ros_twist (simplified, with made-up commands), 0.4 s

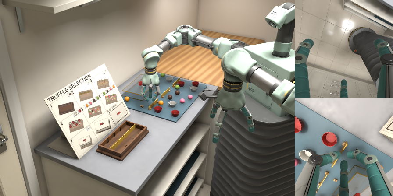R 397 -461 925, 0 0 -100, 60 -80 0, 18, tips 0 -17 147, 14 8 147, -14 9 146. L 409 192 1158, 0 0 -100, 0 -100 0, 142, tips 0 82 147, 71 -41 147, -71 -41 147. Base. Camera 1008 903 1786, -35 -79 -50, -92 40 0

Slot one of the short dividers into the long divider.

right_twist: {linear: {x: -0.001, y: -0.002, z: -0.083}, angular: {x: 0.00, y: 0.00, z: 0.00}}
right_gripper: {position: 0.018}
right_thumb: {thumb_x: 0.000, thumb_y: 0.000, thumb_z: 0.000}
right_index: {index_x: 0.000, index_y: 0.000, index_z: 0.000}
right_middle: {middle_x: 0.000, middle_y: 0.000, middle_z: 0.000}
left_twist: {linear: {x: 0.000, y: 0.000, z: 0.000}, angular: {x: 0.00, y: 0.00, z: 0.00}}
left_gripper: {position: 0.142}
left_thumb: {thumb_x: 0.000, thumb_y: 0.000, thumb_z: 0.000}
left_index: {index_x: 0.000, index_y: 0.000, index_z: 0.000}
left_middle: {middle_x: 0.000, middle_y: 0.000, middle_z: 0.000}
cmd_vel: {linear: {x: 0.000, y: 0.000}, angular: {z: 0.000}}
